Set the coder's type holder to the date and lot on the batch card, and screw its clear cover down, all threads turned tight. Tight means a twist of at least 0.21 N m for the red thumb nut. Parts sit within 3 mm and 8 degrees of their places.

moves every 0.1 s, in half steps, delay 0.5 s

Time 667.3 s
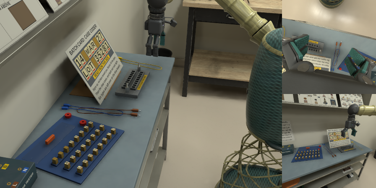C532 R516666609499600500472500404112e581613709

hold
R500500500 B500500503
B501500511
B502500522
B503500532
R500500496 B503500542
B504500551
R500500496 B505500559
B506500566
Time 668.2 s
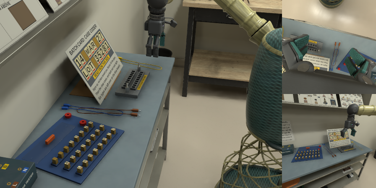C532 R515666604499600500475500403112e577613706

B506500572
R500500498 B506500576
B506501577
B507501578
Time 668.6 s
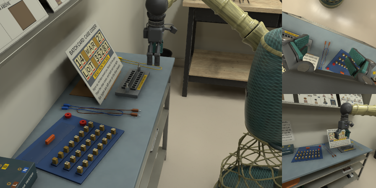C532 R515666579499600500490500401112e560613690

B507501577
B506501574
B506501570
B505500565
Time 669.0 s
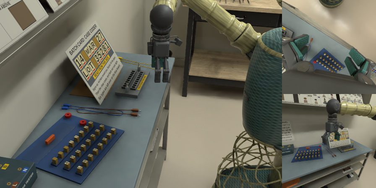C532 R520666544499600500513500401112e539613662

B505500558
B504500551
B503500542
R500498503 B503500532
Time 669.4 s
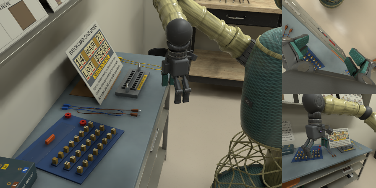C532 R533666510499600500535500406112e525613629

B502500521
B501500510
R500500503
hold
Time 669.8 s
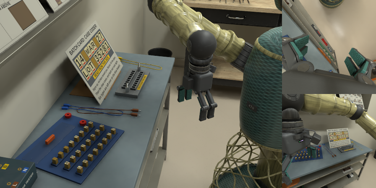C532 R547666489499600500549500413112e520613606

hold
hold
hold
E489499
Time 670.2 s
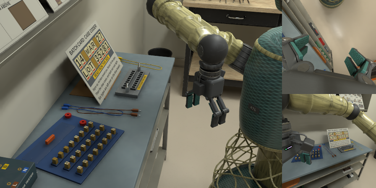C532 R551666485499600500553500415112e519613600

E463496
E429492
E399489
E381488
E379488
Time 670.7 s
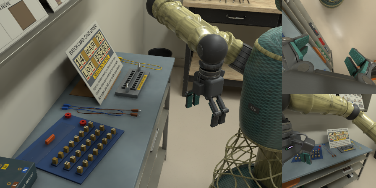C532 R551666485500600499553500415112e519613600

E393489
E423492
hold
hold
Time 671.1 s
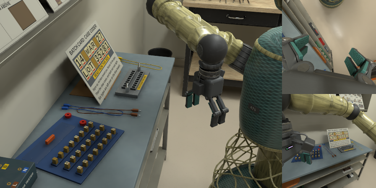C532 R551666485500600499553500415112e519613600

hold
hold
hold
hold
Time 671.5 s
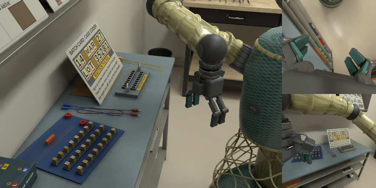C532 R551666485500600499553500415112e519613600

hold
R492502504
R482506510500504500500
R466510518498512500500
R456512524496520502500
R454512524494528502500
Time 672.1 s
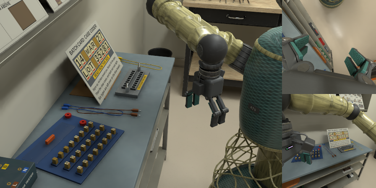C532 R551666485500600499553500415112e519613600

R458512522492532502500
R460510520492536502500
R462510520492536502500
R462510520492536502500
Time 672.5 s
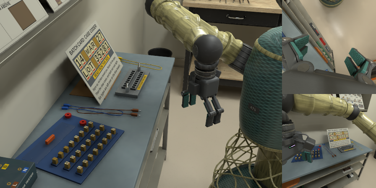C532 R545667488499600498547499412112e517614606

R460510520492536500500
R460510520492536500500
R462510520490536500500
R462510520490536500500
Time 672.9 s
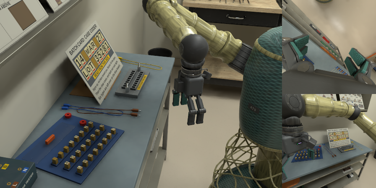C532 R536670493497600493523494403112e515614615

R464510520490536498500
R462512520490536498500
R462510520490534498500
R462510520490534496500
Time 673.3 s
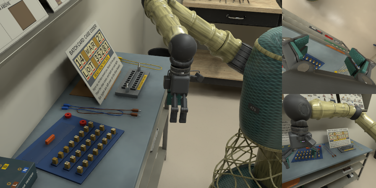C532 R527673497494599488495488401112e514614624

R462510520490536496500
R460512520490536496500
R462510520490534496500
R462510518490534496500
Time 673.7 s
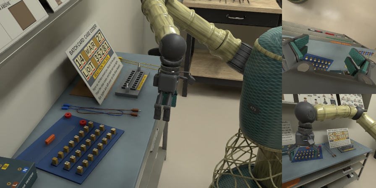C532 R518675502492598482468480407112e513614632

R462510520488534494500
R462510520488534494500
R462510520488536494500
R462510518488536494500
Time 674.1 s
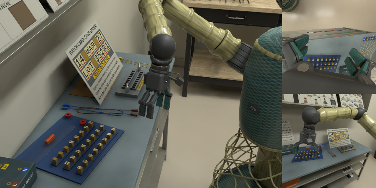C532 R510678506490597477444475421112e513616640

R462510520488534492500
R462510520488532492500
R462510520488532492500
R462510520488534492500
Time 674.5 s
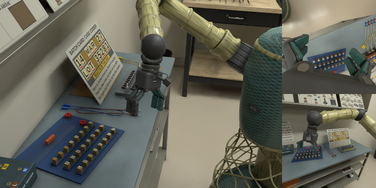C532 R501680511487595471424472441112e512617647

R462510520488534492500
R462510520486532490500
R462510520486532490500
R460510520486532490500
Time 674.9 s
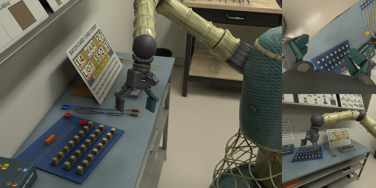C532 R492683515485593466410473466112e512619654

R462510518486532490500
R462510520486534488500
R462510520486532488500
R462510520486530488500
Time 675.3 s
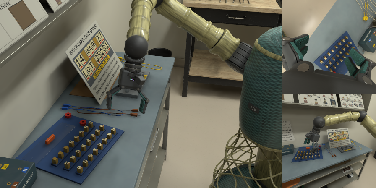C532 R483685519483590461403478493112e512622660

R460512520488528490500
R458512522490522492500
R458512522492516494500
R468508518496510496500
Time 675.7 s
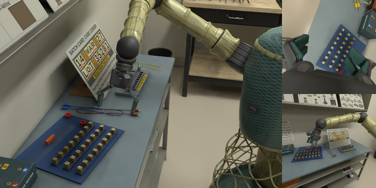C532 R475687524480588456403488520112e512625666

R480506510
R492502504
hold
hold
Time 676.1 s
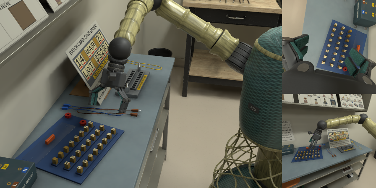C532 R465690529478585452408498539112e511629671

hold
hold
hold
hold
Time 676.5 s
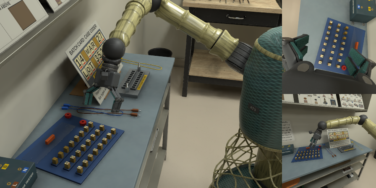C532 R461691531478585452409500541112e511630672

R502500498
hold
R502498498
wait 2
R496506496500500500460
R488512490500500500460
R476524480500500500460
R464536470500500500460
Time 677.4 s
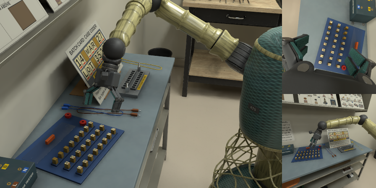C532 R462691531478585452409500541112e511630671

R452550462500500500460
R444556458500500500468
R446560458
R454560464
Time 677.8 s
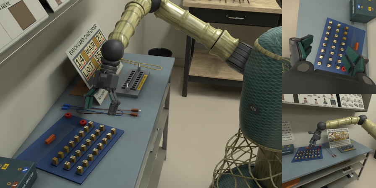C532 R459694529478585452409500542075e509631668

R470554474
R486546484
R496534494
R498520498
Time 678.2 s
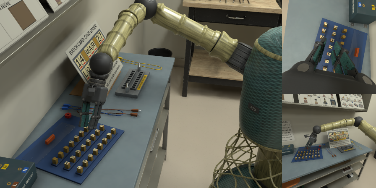C532 R447706520479586453409500541026e504636656

R500508500
hold
hold
hold
